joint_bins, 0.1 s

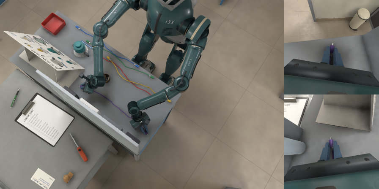R joints 82 8 -103 47 -124 85 110, 649 -205 876, 27 -56 -78, -90 -44 0, 12. L joints 77 19 -91 51 -134 89 108, 641 291 876, 21 59 -78, 94 -33 0, 12. Torso joints 395. Base. Camera 865 402 2431, -25 -17 -95, -60 80 2

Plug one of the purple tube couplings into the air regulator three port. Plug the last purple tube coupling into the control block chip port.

128 128 128 128 128 128 128 0 128 128 128 128 128 128 128 0 128 128 128 128
